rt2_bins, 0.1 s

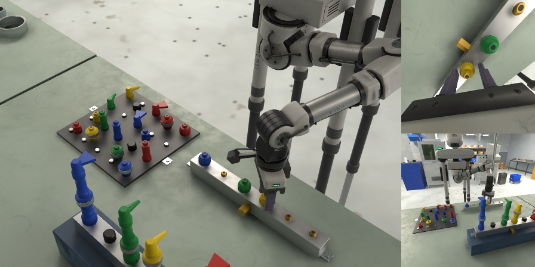R 594 234 54, -1 1 -100, -64 -77 0, 46. Base. Camera 1262 645 966, -54 -51 -67, -69 73 0

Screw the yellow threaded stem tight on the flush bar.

0 128 128 128 128 128 128 240 128 128 128
